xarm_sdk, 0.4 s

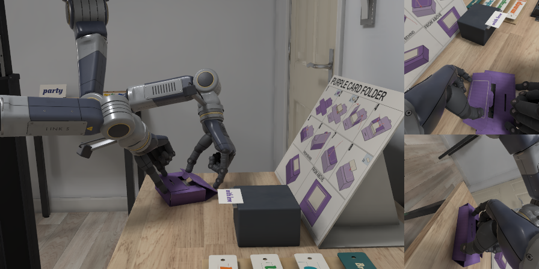R 412 57 42, 32 32 -89, -49 86 13, 49, tips 13 2 124, 15 90 125, 7 44 74, -10 40 66, -21 38 59. L 485 126 41, -33 -35 -88, -94 16 29, 47, tips 15 -3 124, 16 -88 126, 6 -44 74, -10 -40 66, -21 -39 60. Base. Camera 937 -733 363, -46 86 -22, 89 46 -2
right.set_servo_cartesian([412.2, 57.3, 42.1, 171.9, 25.7, -153.6])
right.set_gripper_position(436)
right.move_thumb(12.6, 2.5, 124.2)
right.move_index(14.9, 89.7, 125.0)
right.move_middle(6.6, 43.7, 74.3)
right.move_ring(-9.6, 40.4, 65.6)
right.move_little(-21.4, 38.5, 59.4)
left.set_servo_cartesian([485.3, 126.0, 40.7, 161.9, -22.3, -92.8])
left.set_gripper_position(420)
left.move_thumb(14.8, -3.4, 124.4)
left.move_index(16.1, -88.2, 125.9)
left.move_middle(6.3, -43.5, 74.3)
left.move_ring(-9.8, -40.3, 66.1)
left.move_little(-21.5, -39.1, 59.7)
base.move(0.0, 0.0, 0.0)

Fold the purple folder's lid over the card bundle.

right.set_servo_cartesian([412.4, 57.4, 41.4, 172.0, 25.7, -153.4])
right.set_gripper_position(420)
right.move_thumb(13.8, 4.3, 124.2)
right.move_index(15.7, 89.3, 125.4)
right.move_middle(6.6, 43.8, 74.5)
right.move_ring(-9.6, 40.4, 65.0)
right.move_little(-21.2, 38.5, 59.4)
left.set_servo_cartesian([487.4, 127.9, 34.7, 153.0, -22.4, -84.2])
left.set_gripper_position(424)
left.move_thumb(15.7, -2.9, 124.7)
left.move_index(15.2, -90.2, 124.9)
left.move_middle(6.3, -43.5, 74.6)
left.move_ring(-9.8, -40.3, 66.2)
left.move_little(-21.3, -39.1, 59.7)
base.move(0.1, 0.1, 0.0)
